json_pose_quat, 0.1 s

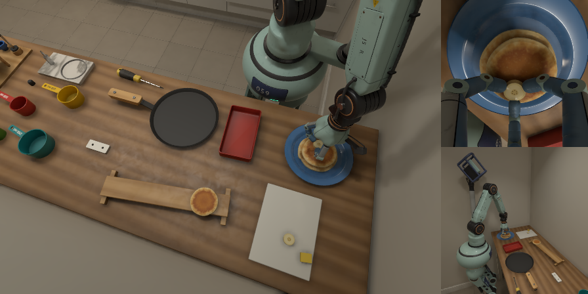R 256 238 41, 0 -1 -100, 64 -77 0, 27, tips 0 -21 133, 18 11 132, -19 11 133. Base. Camera 656 128 723, -33 -22 -92, -48 88 -4
{"arm": {"position": [0.256, 0.238, 0.041], "rotation": [0.002, 0.940, 0.341, -0.003], "gripper": 0.027, "thumb": [0.000, -0.021, 0.133], "index": [0.018, 0.011, 0.132], "middle": [-0.019, 0.011, 0.133]}, "base": [0.000, 0.000, 0.000]}

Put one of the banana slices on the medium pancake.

{"arm": {"position": [0.256, 0.238, 0.039], "rotation": [0.001, 0.940, 0.340, -0.002], "gripper": 0.023, "thumb": [0.000, -0.020, 0.133], "index": [0.017, 0.010, 0.132], "middle": [-0.017, 0.010, 0.133]}}
